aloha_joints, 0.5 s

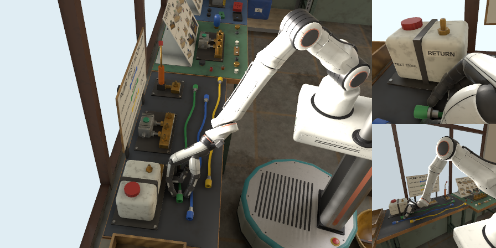R joints -38 46 109 -15 -33 77, 542 513 21, -13 64 -75, 98 19 0, 10, tips 22 45 177, 26 90 178, 5 62 105, -14 57 93, -30 56 84. Torso joints 573. Camera 352 1202 1115, 18 -67 -72, -95 -30 4
[-0.667, 0.797, 1.900, -0.268, -0.580, 1.337, 0.07, 0.022, 0.045, 0.177, 0.026, 0.090, 0.178, 0.005, 0.062, 0.105, -0.014, 0.057, 0.093, -0.030, 0.056, 0.084, 0.573]

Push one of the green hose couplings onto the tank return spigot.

[-0.678, 0.800, 1.897, -0.241, -0.582, 1.315, 0.00, 0.023, 0.062, 0.172, 0.027, 0.074, 0.174, 0.006, 0.061, 0.102, -0.014, 0.057, 0.090, -0.030, 0.056, 0.082, 0.573]
